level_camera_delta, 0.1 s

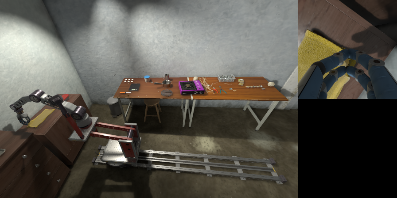R -1601 1091 1037, -9 99 -14, -90 -14 -42, 0, tips 19 -2 147, 18 6 149, -18 5 147, -18 -10 148. Base. Camera 1213, -5 63 78, 100 8 0

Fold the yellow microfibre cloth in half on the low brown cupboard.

R488522490497490504500t500530480i500456466m500461471r500544468 B500500500
